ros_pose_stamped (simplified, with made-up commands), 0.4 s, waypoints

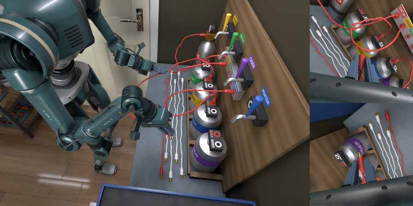R 481 -262 286, 57 1 -82, -80 23 -56, 14. L 432 81 275, 84 23 -49, 49 -70 51, 14. Base. Camera 454 -582 839, -5 63 -78, 99 10 2
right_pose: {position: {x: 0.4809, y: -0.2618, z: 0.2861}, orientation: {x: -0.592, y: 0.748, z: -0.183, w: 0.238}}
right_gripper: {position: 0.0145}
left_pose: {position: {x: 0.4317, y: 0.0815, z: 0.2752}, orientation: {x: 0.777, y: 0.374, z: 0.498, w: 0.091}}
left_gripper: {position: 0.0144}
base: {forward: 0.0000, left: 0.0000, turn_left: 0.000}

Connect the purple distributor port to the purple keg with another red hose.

right_pose: {position: {x: 0.5760, y: -0.2590, z: 0.3212}, orientation: {x: -0.479, y: 0.805, z: -0.036, w: 0.349}}
right_gripper: {position: 0.0000}
left_pose: {position: {x: 0.5310, y: -0.0001, z: 0.3458}, orientation: {x: 0.801, y: 0.255, z: 0.496, w: 0.215}}
left_gripper: {position: 0.0000}
base: {forward: 0.0002, left: 0.0000, turn_left: 0.000}
